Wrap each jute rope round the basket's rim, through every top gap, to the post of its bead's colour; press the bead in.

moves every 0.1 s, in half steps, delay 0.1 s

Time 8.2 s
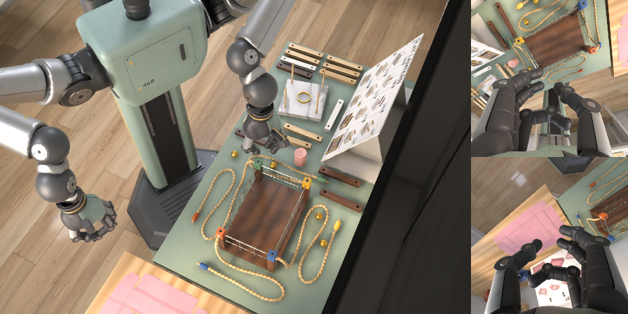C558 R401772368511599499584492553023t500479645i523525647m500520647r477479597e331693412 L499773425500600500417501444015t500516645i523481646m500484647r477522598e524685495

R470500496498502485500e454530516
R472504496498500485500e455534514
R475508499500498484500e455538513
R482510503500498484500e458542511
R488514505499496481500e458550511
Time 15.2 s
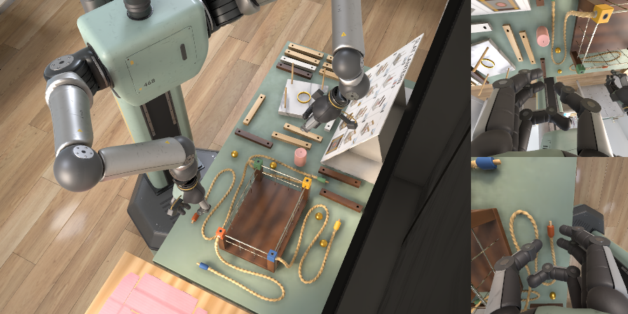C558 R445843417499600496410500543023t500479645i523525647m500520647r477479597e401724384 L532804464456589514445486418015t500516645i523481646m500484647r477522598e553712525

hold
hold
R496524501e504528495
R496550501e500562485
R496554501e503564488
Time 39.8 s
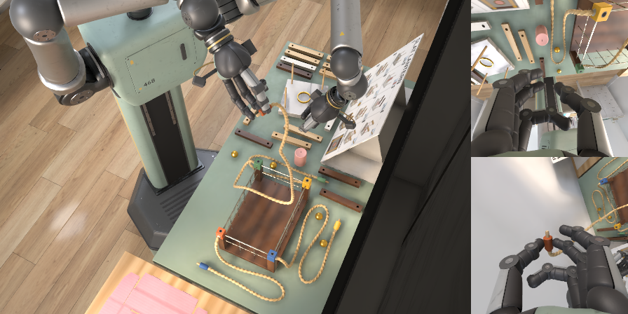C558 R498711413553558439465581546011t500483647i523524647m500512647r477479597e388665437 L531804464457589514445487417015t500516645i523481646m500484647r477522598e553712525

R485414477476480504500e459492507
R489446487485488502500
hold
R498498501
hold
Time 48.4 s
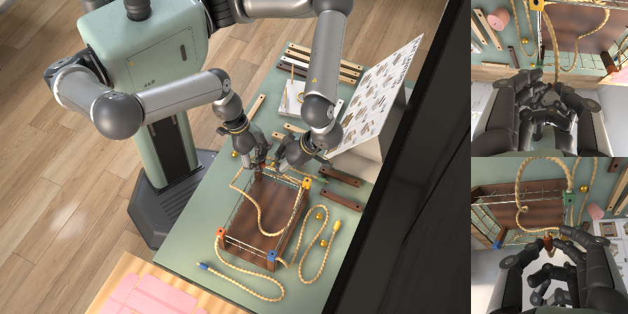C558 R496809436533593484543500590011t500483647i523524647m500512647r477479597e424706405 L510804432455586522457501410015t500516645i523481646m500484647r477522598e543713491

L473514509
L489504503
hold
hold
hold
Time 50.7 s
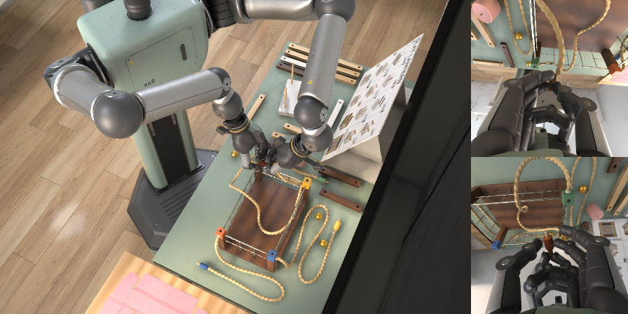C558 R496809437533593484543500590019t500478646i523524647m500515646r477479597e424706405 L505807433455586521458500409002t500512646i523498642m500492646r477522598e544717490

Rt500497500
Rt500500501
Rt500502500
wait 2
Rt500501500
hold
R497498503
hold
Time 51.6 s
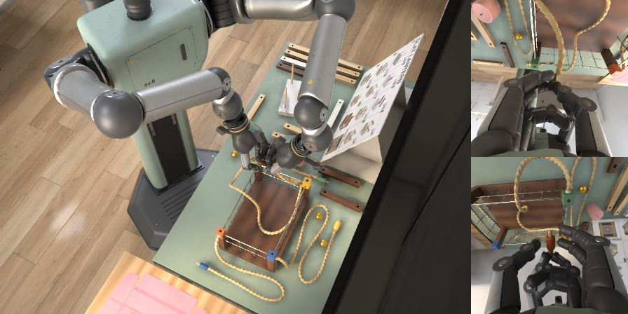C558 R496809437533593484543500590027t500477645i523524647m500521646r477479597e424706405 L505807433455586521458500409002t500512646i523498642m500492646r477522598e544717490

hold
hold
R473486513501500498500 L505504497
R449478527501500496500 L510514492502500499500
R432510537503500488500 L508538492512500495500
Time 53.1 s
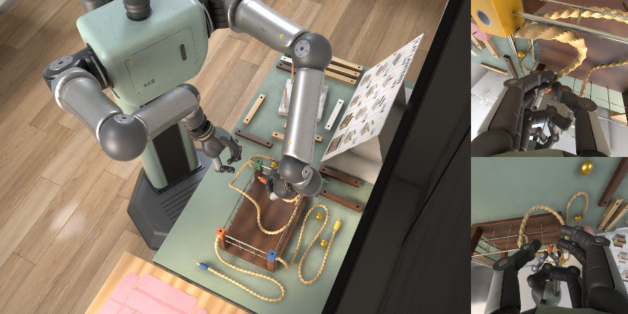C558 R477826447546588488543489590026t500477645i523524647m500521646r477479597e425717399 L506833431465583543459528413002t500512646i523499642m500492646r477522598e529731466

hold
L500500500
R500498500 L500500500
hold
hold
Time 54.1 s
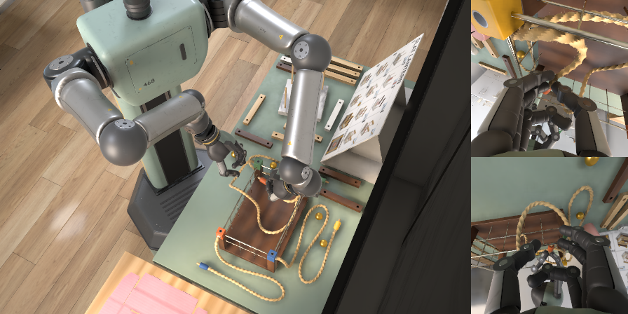C558 R481829444547588488544489589027t500477645i523524647m500521646r477479597e424721397 L506835430465583543462529412002t500512646i523498642m500492646r477522598e529732465

R515534492501502498500e504530493 L481506509502498499500
R507538498e505530495 L475502514
R501534504 L473502515502504501500
R498528506 L472504517
R496508505 L466506518501502502500
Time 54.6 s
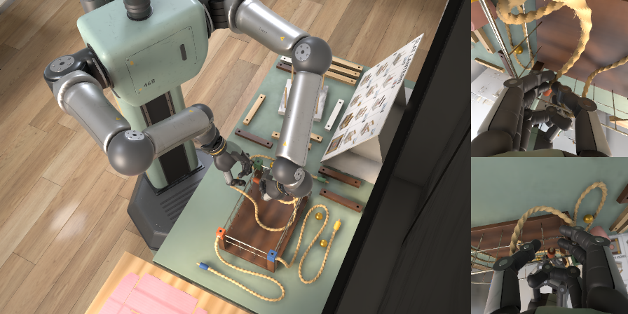C558 R485839442547587488545488588026t500477645i523524647m500521646r477479597e426729396 L500837433466583545462531413002t500512646i523498642m500492646r477522598e529734465

R495494505 L464506519502498507500
R501492502 L473502515500496506500
R508498500 L485500508499496504500
R507500498
R502498499
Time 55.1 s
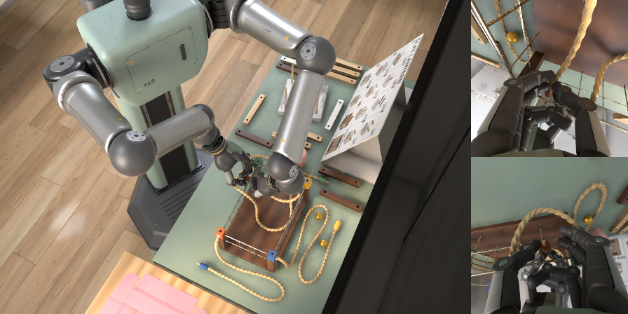C558 R485839442547587488545488589026t500477645i523524647m500521646r477479597e427730396 L494838436462581544462530413002t500512646i523498642m500492646r477522598e532736467

L498500499500498500500
hold
L499498502500500500500
hold
hold
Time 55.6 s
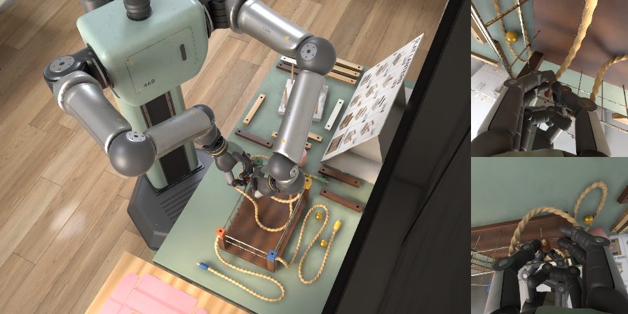C558 R485839442547587488545488589026t500477645i523524647m500521646r477479597e427730396 L494838436462581544463530412002t500512646i523498642m500492646r477522598e532736468

hold
R498496493508492510500
R497492487513486520500
R497492489510488515500
hold
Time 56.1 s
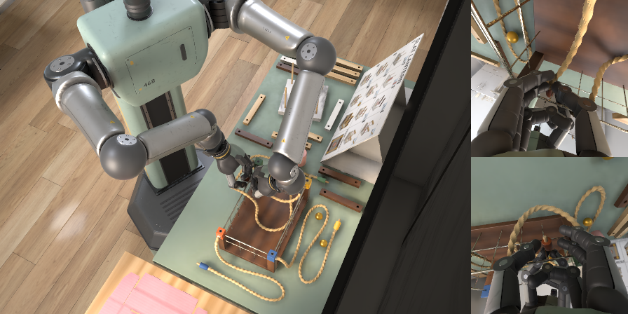C558 R485838440540591496540487591026t500477645i523524647m500521646r477479597e423729394 L494838436462581544463530412002t500512646i523498642m500492646r477522598e532736467

hold
hold
hold
hold
R495500503
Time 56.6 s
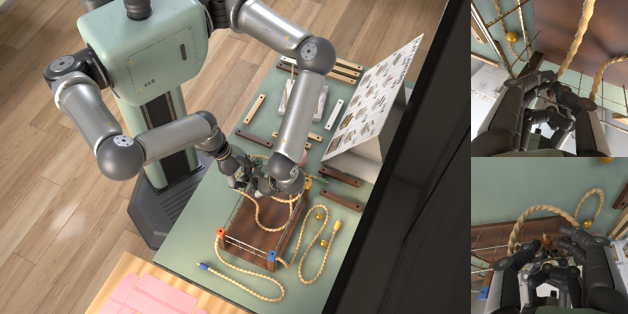C558 R485838440539592497539486591026t500477645i523524647m500521646r477479597e421728393 L494838436462581544463530412002t500512646i523498642m500492646r477522598e532736468

hold
hold
hold
Rt500507500m500494500
hold
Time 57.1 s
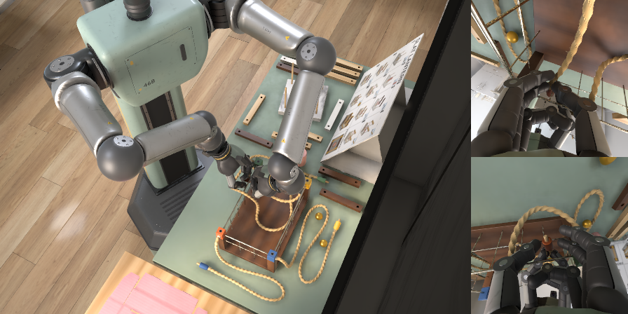C558 R485838440539592497539486591026t500477645i523524647m500521646r477479597e421728393 L494838436462581544463530412002t500512646i523498642m500492646r477522598e532736467

Rm500494500
Rm500493499
Rm500493499
Rm500493499
Rt500503499m500493499
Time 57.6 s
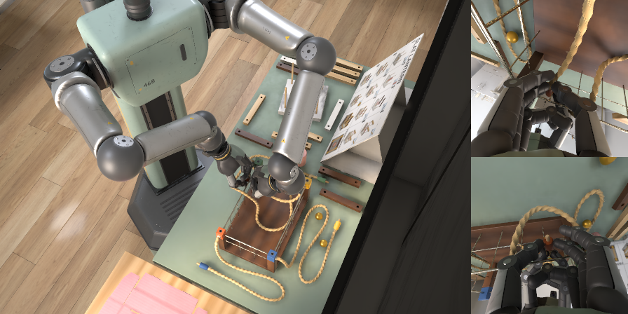C558 R485838440539592497539486591013t500482645i523524647m500513646r477479597e421728393 L494838436462581544463530412002t500512646i523498642m500492646r477522598e532736467

Rt500504498m500492498
Rt500505498
Rt500507497
Rt500508497
hold
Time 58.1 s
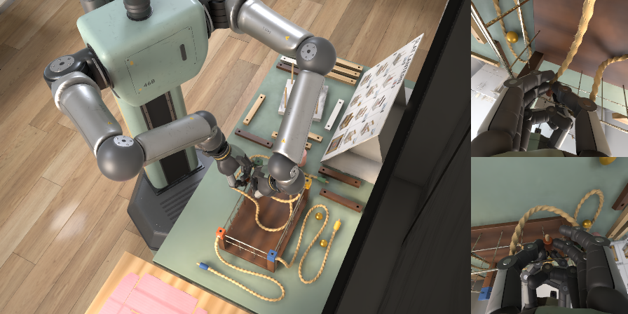C558 R485838440539592497539486591011t500483645i523524647m500512647r477479597e421728393 L494838436462581544463530412002t500512646i523498642m500492646r477522598e532736467

Lt500504499i500489505m500491501
Li500484505
Li500485504
Li500490501
hold
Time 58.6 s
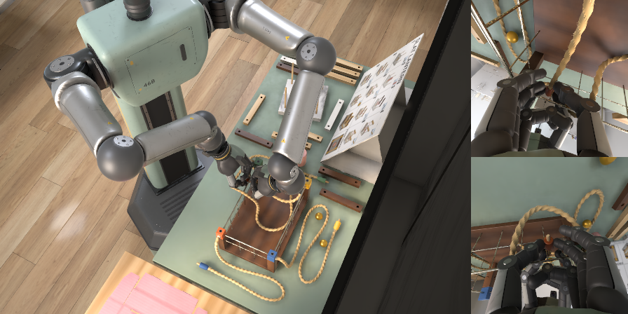C558 R485838440539592497539486591011t500484645i523524647m500513647r477479597e421728393 L494838436462581544463530412013t500515645i523484647m500484647r477522598e532736467

Li500497500
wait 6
L497498503
hold
hold
hold
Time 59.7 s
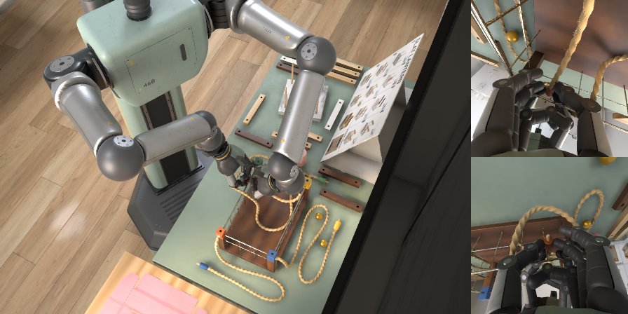C558 R485838440539592497539486591011t500484645i523524647m500513647r477479597e421728393 L494838436462581544463530412015t500516645i523481647m500484647r477522598e533736468

R478486513501500502500 L518476497498500501500
R461470522500500506500e498468508 L539452494493502502500
R462450525498502516500e508444523 L561434504482502505500
R475434522497502526500e517432538 L575428521473504507500
R485420519492496531500 L581426531470506510500
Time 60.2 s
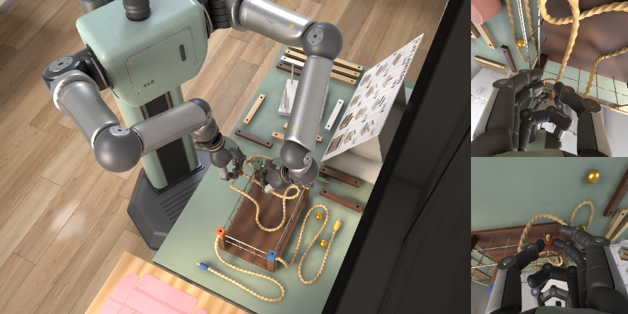C558 R478831444532595496541490591011t500484645i523524647m500513647r477479597e422722395 L504828436460584537461521410015t500516645i523481647m500484647r477522598e537730473

R489410509485486531500 L574432533473506509500
R493402494476474527500 L558444537478506506500e531460583
R498388479467460522500 L547450540480508505500
R501376467456442517500e484398581 L535462547485510502500
R506366456449428513500e466394586 L527468553489508501500
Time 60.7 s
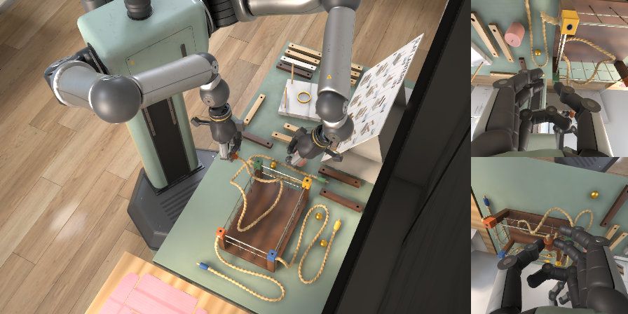C558 R476805442511597480517518597011t500484645i523524647m500513647r477479597e424699410 L521812445455587520454497411015t500516645i523481647m500484647r477522598e549717499

R507362450445422512500 L524472556489508501500
R508364448443422511500 L523474554490508499500
R508364442442420513500 L521476551492508500500
R507372438442420513500e410446527 L518478547494508500500
R509378428443420511500e396462500 L515482537496506501500
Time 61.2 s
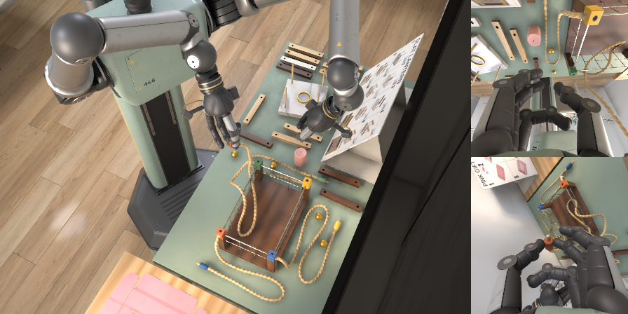C558 R479768427530579447450560562011t500484645i523524647m500513647r477479597e408675428 L528805459456589515448488416015t500516645i523481647m500484647r477522598e553714518

R511390422445422512500e392484470 L510486525496504499500
R511404416447426510500e391506445 L504492516498504499500
R511418416452430510500e391526429 L500494506
R512428418454436510500e395544423 L499498502
R514432421456438509500e399558422
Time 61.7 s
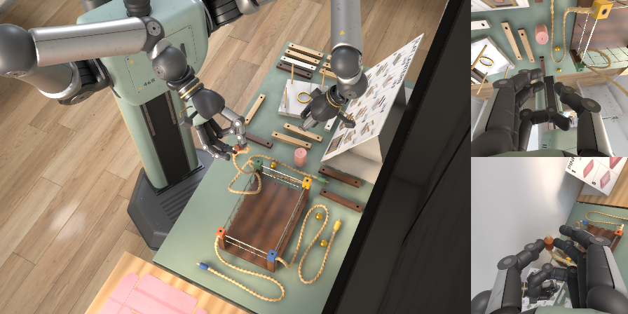C558 R484739403564556448427564478011t500484645i523524647m500513647r477479597e373675415 L531803464456589514445486418015t500516645i523481647m500484647r477522598e553713526

R513432423458440509500e404568428
R509422422461444508500e418566444
R508414419464450504500e438554462
R506410427472462503500
R504412439481476503500
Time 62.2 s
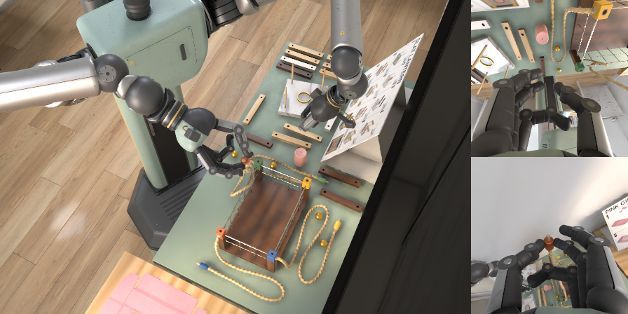C558 R488720384581546465444546431011t500484645i523524647m500513647r477479597e355688404 L531803464456589514445486418015t500516645i523481647m500484647r477522598e553713526

R502408449489488501500 L499498504
R500410456
R497408458
R497410458e528474518
R497412458e534472520
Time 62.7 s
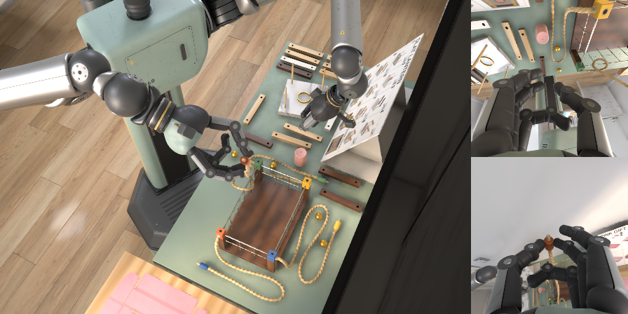C558 R488696370584545469450541424011t500484645i523524647m500513647r477479597e355687404 L531803465456589514445486418015t500516645i523481647m500484647r477522598e553713526

R497416460e537474516
R497444474
R498480491
hold
hold
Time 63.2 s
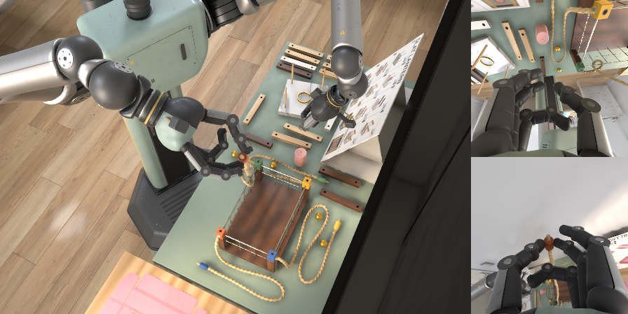C558 R489682362584545469450541424011t500484645i523524647m500513647r477479597e362681408 L531803465456589514445486418015t500516645i523481647m500484647r477522598e553713526

hold
R497498503
hold
hold
hold
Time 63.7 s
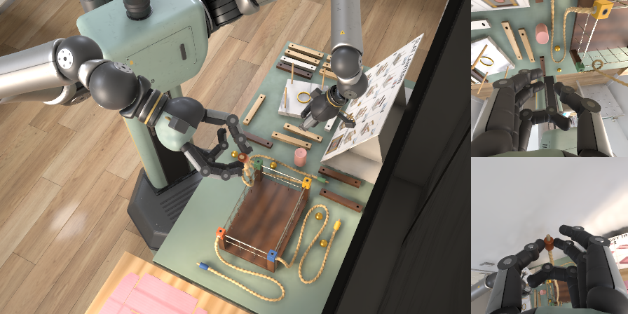C558 R489682362584545469450541424011t500484645i523524647m500513647r477479597e361681408 L531803465456589514445486418015t500516645i523481647m500484647r477522598e553713526

hold
hold
hold
hold
hold
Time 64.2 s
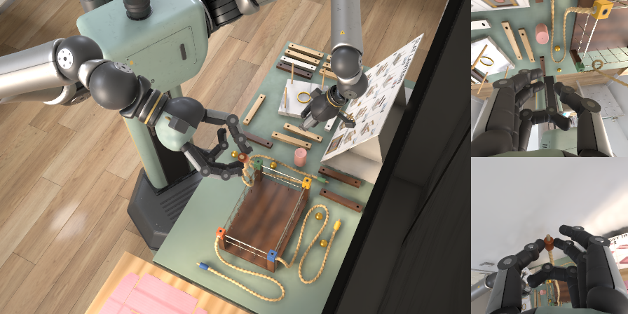C558 R489682362584545469450541424011t500484645i523524647m500513647r477479597e361681408 L531803465456589514445486418015t500516645i523481647m500484647r477522598e553713526

hold
hold
hold
hold
hold
R498482493
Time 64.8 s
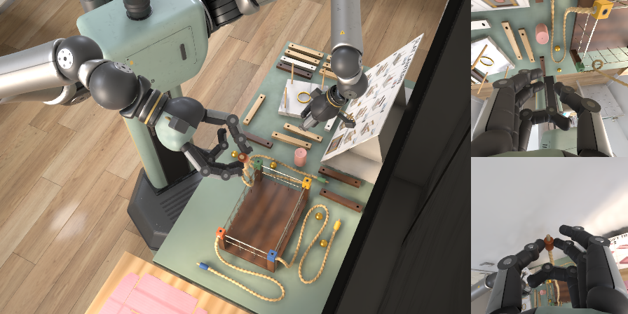C558 R489682362584545469450541424011t500484645i523524647m500513647r477479597e361681408 L531803465456589514445486418015t500516645i523481647m500484647r477522598e553713526

R497470487
R496478491
R504494501499498502500
R546514527498498508500
R586534551499498510500
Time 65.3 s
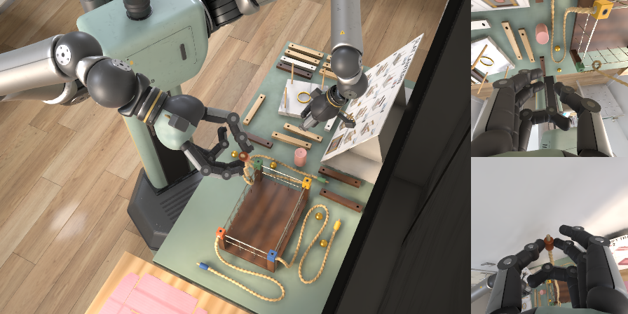C558 R490679361583546469450540423011t500484645i523524647m500513647r477479597e364680409 L531803465456589514445486418015t500516645i523481647m500484647r477522598e553713526

R588556566511506507500
R556570567521518500500
R514590568534532491500 L496498501
R478602566545544481500e481516480
R457616567552552477500e475518479
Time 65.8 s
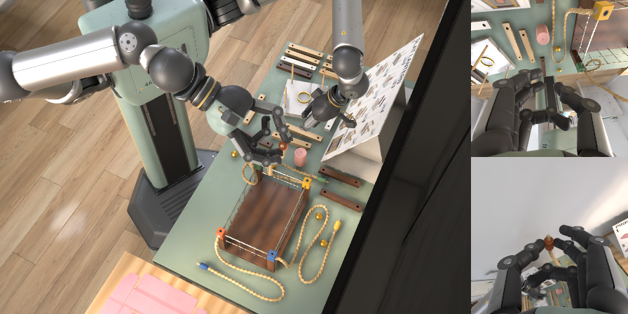C558 R506698378578552465439553441011t500484645i523524647m500513647r477479597e376679409 L531803465456589514445486418015t500516645i523481647m500484647r477522598e553713526

R450622567557556474500e486518482
R455624566559558475500e504514485
R460628564558558477500e522510487
R465630559560558477500e540508490
R469634554562558478500e553512490
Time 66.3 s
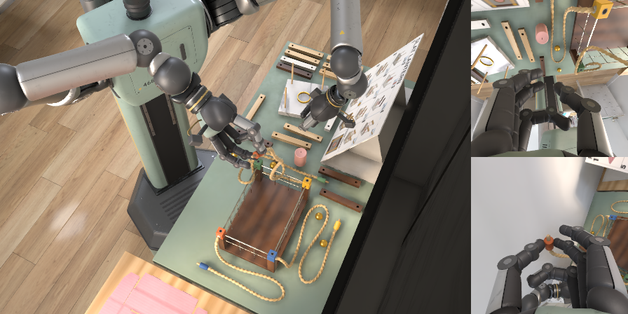C558 R494732395569556454442581511011t500484645i523524647m500513647r477479597e373683405 L531803465456589514445486418015t500516645i523481647m500484647r477522598e553713526

R476636549562556478500e564518486
R482636543562556480500e571528482 L496498499
R485634539562554480500e572538480 L496496493
R488634542560554479500 L492494485501500498500
R494624546559552481500 L483490470503500497500
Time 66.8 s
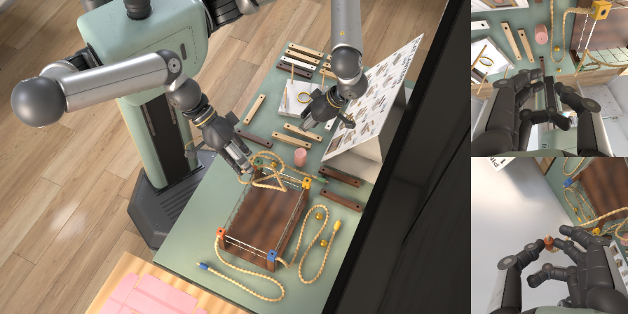C558 R489769408558569457481563575011t500484645i523524647m500513647r477479597e390689401 L531803464456589514445486418015t500516645i523481647m500484647r477522598e553713525

R501614550557550482500 L475488456505500495500
R506604554553548481500e570558486 L468484435508500494500
R511596557550546483500e567558491 L464480422510500492500
R514592562550544483500e561568490 L459476414512500493500
R514584556546540484500e551572489 L460478419510500492500
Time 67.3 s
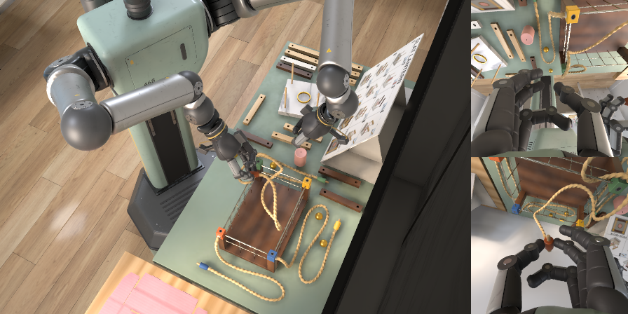C558 R491799422553579469528518594011t500484645i523524647m500513647r477479597e409704397 L524799448461590521444495417015t500516645i523481647m500484647r477522598e548709508

R507552535530526490500e527548491 L473486449505500495500
Re506522493 L490494485
R498498506
hold
hold
